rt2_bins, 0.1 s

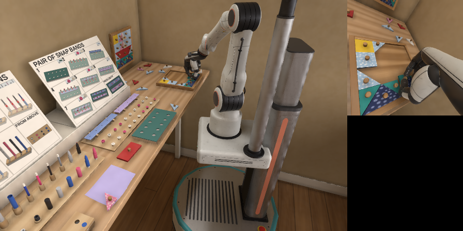R 256 -420 27, 2 -4 -100, 56 -83 4, 0, tips 25 51 155, 26 81 157, 9 62 99, -14 58 87, -30 57 79. Base. Camera 192 991 640, 10 -84 -54, -99 -12 0

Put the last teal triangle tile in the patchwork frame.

0 126 129 126 128 128 128 255 128 128 128 128 128 128 128 128 128 128 128 128 128 128 128 128 128 128
